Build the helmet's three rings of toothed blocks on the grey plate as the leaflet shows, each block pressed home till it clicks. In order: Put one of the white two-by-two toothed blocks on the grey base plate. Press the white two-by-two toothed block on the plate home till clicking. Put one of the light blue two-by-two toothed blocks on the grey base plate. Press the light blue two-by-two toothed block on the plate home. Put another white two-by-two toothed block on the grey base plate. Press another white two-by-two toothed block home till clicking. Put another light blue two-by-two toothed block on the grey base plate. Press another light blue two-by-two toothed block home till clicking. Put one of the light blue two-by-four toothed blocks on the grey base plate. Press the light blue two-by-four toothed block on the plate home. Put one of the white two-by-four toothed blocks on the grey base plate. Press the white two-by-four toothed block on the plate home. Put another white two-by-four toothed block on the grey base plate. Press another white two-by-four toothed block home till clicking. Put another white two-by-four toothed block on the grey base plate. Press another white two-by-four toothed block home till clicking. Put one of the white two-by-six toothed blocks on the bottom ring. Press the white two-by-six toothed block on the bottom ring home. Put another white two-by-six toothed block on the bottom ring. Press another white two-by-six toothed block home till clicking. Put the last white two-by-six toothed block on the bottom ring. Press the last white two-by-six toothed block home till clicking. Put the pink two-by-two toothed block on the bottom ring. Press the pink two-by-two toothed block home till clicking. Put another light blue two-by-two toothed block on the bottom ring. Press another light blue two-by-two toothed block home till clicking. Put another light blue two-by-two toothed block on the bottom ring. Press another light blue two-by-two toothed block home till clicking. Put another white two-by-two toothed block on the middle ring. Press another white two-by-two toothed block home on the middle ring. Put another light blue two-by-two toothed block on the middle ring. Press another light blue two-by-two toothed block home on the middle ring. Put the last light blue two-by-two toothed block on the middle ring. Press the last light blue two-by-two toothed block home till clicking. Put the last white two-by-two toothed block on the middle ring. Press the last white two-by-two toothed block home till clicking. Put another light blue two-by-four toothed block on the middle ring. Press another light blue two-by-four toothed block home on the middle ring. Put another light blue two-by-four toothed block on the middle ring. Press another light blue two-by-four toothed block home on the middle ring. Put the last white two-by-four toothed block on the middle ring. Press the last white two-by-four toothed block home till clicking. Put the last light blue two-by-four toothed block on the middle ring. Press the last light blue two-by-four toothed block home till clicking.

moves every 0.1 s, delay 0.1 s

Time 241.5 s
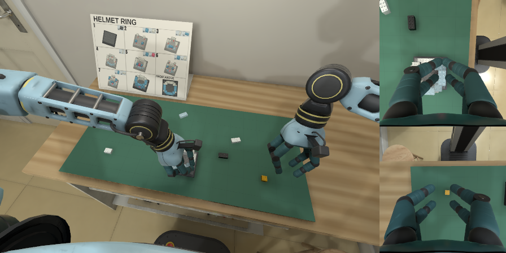C553 R562607296492593463402500519027t519478631i519521631m481522631r481478631e618552259 L496622304537593495482502402000t519505631i519492630m481485631r481513631e403547304 E510553

hold
hold
L499500499
L499501499
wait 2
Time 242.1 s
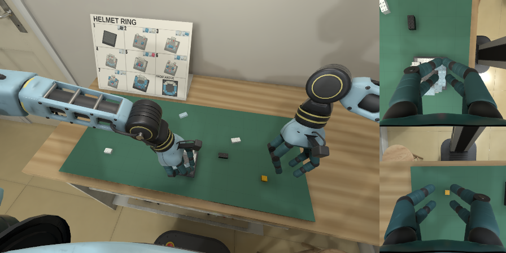C553 R562607296492593463402500519027t519478631i519521631m481522631r481478631e617552259 L496623304537593495482502402000t519505631i519492630m481485631r481513631e403547304 E510553

L500500499
Li500504499
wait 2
Lt500500499i500502499m500504499r500497499
Lt500507500i500495500m500500499r500501500
Lt500515501i500487501m500495500r500507501
Lt500516501i500485501m500494500r500508501
Li500489500m500494500r500508500
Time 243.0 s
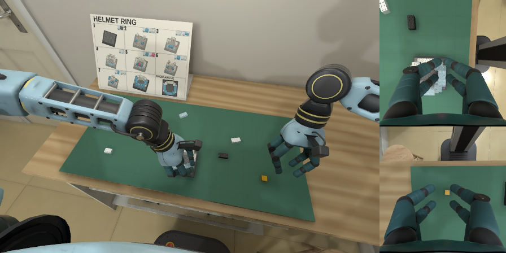C553 R562607296492593463402500519027t519478631i519521631m481522631r481478631e617552259 L496623304537593495482502402008t519512631i519488631m481483631r481515631e404547304 E510553

Lt500504500i500495500m500497500r500504500
hold
Lt500499500
L500498499
L500496499
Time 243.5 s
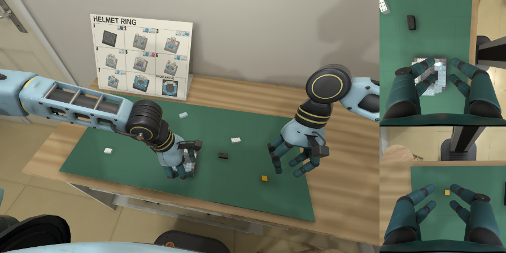C553 R562607296492593463402500519027t519478631i519521631m481522631r481478631e617552259 L496623304537593495482502402028t519522631i519478631m481478631r481521631e404547304 E510553

L499492498
L499489497
L498488493500501500500
L497492487499501500500
